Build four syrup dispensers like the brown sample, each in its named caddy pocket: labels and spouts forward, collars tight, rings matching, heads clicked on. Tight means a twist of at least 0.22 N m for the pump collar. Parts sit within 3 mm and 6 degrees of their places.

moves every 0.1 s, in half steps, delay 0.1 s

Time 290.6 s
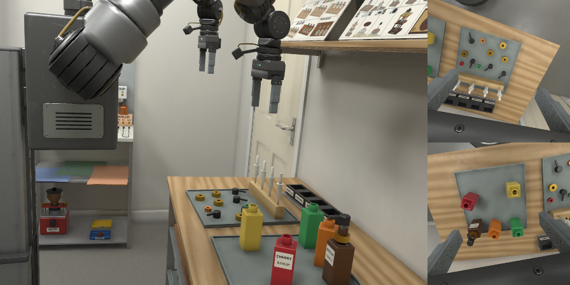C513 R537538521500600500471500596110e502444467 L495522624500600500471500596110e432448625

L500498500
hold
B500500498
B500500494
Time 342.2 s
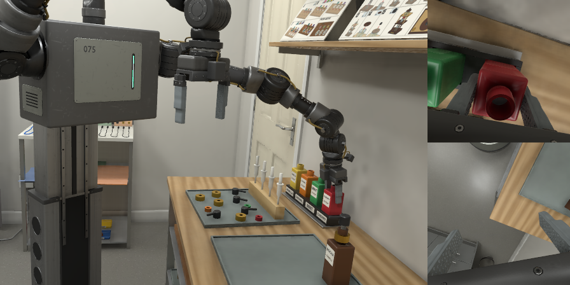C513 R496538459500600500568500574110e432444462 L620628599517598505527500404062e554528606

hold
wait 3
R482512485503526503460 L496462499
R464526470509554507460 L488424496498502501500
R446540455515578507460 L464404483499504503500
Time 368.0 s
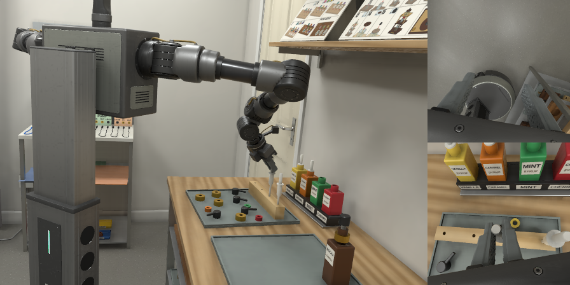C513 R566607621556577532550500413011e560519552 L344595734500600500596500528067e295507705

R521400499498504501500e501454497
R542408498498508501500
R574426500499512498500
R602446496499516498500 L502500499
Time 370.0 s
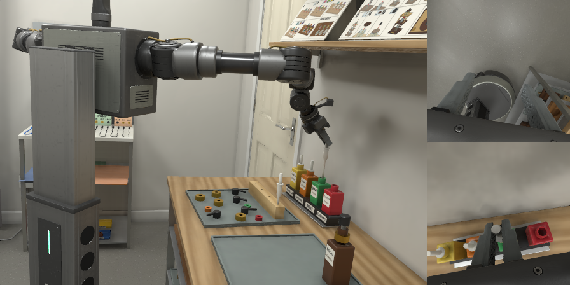C513 R615583621562577516525500403011e560509552 L344595734500600500596500529067e295506705

R500592500
R499574498
R499564496 L500500500
R497560499
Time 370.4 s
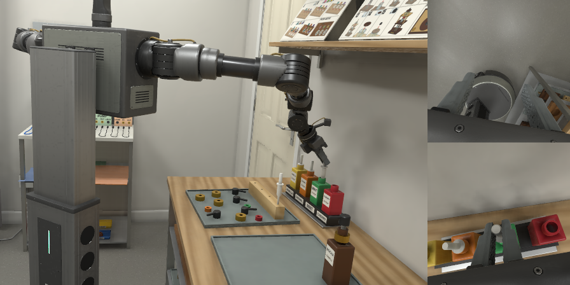C513 R616601621562577516525500403011e561514556 L344595734500600500596500528067e295506705

R497550499
R498536501 L500500500
R500520500
hold
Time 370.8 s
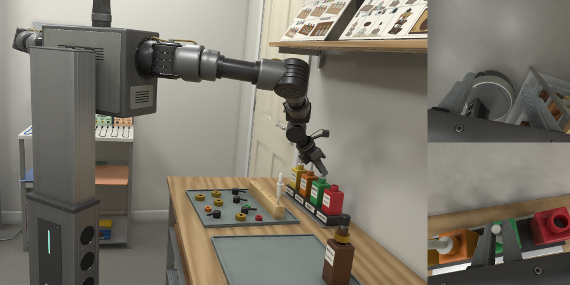C513 R615610621562576516525500403011e561518559 L344595734500600500596500528067e295506705

hold
R500504500
R500504500500500500519
hold
hold
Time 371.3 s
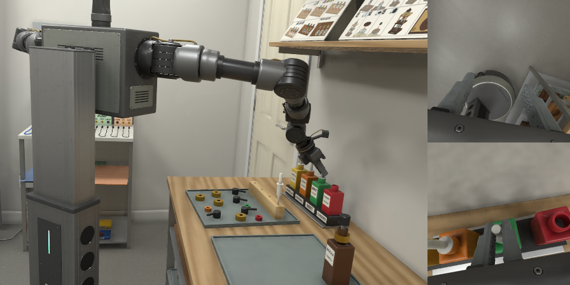C513 R615610621563576517525500403011e561519559 L344595734500600500596500529067e295506705

hold
R500498500
hold
hold
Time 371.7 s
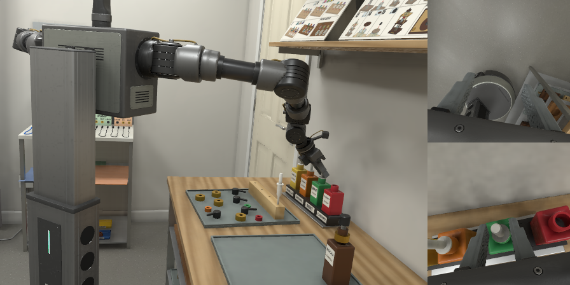C513 R615611621562576517526500403030e561519559 L344595734500600500596500529067e295506705

hold
R490468495
R475440488501500502506
R435446470
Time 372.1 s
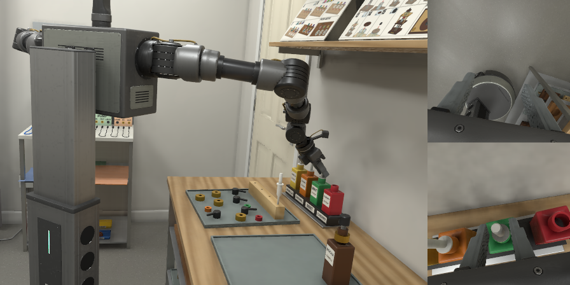C513 R615610621562576516526500403030e561518558 L344595734500600500596500529067e295506705

R398476455
R379494449
R377498449
R377500449498500501500e496496482
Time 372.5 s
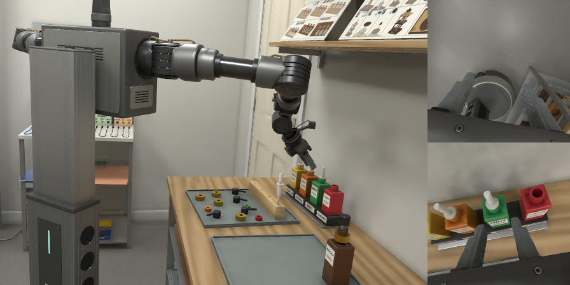C513 R600601614562577517526501403036e559516546 L344595734500600500596500529067e295506705

R381500448
R398500457
R420502464 L500500500
R456502481
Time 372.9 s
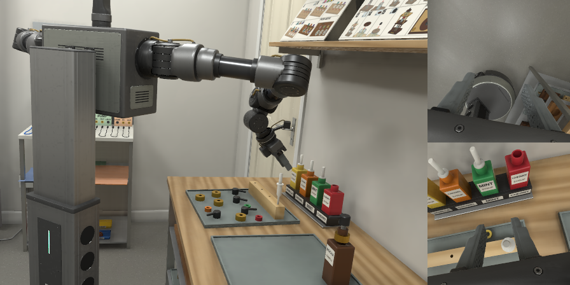C513 R575601604562577517526500403036e559516544 L344595734500600500596500529067e295506705

hold
hold
hold
R511518502
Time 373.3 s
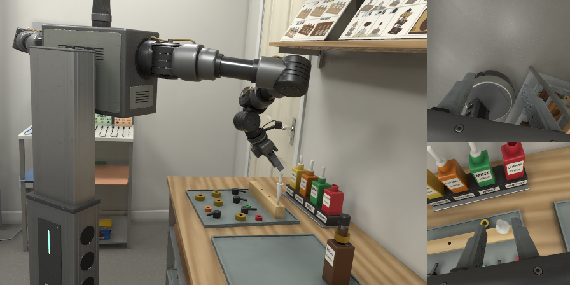C513 R567601601562577517526500403036e560516548 L344595734500600500596500529067e295506705

R522536507 L497500499
R523546505
R516544503
R507538502
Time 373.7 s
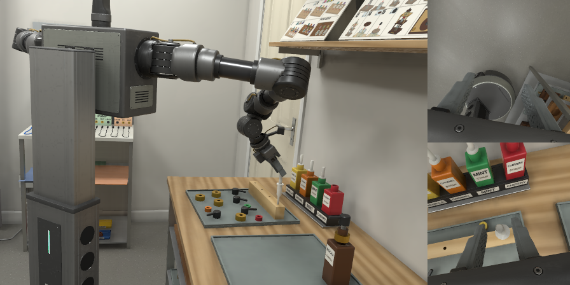C513 R571607601562577516525500403036e559518546 L344595734500600500596500529067e295506705

R503528501
R498514501
hold
hold
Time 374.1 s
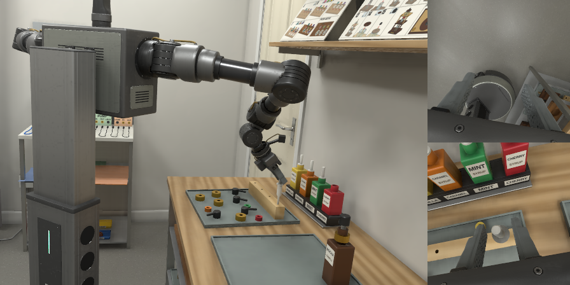C513 R572613602562577516525500403036e559520546 L344595734500600500596500528067e295506705

R500500500500500500464
hold
hold
hold
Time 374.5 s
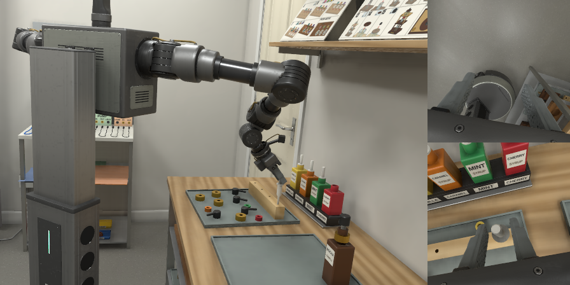C513 R572613602562577516525500403032e559520546 L344595734500600500596500529067e295506705

hold
hold
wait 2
R500466500
R498432501
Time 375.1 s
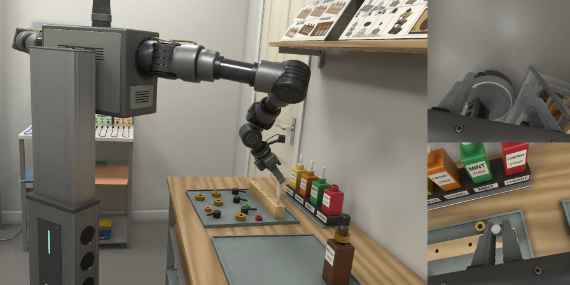C513 R572614602562577516525500403011e559520546 L344595734500600500596500529067e295506705

R499408498 L500500500
R504404499 L498500501
R512420498499504498500
R520444497499508498500e502480506
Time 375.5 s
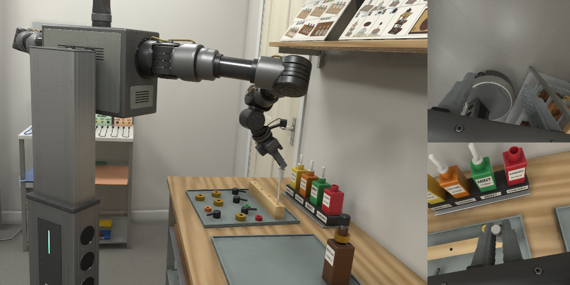C513 R571597602561577517526501403011e558515543 L344595734500600500596500528067e295506705

R525458498500508500500e501468504
R525460500500508500500e502462506
R549456496500514500500e499466496 L502500499
R583456490498524501500e498474494
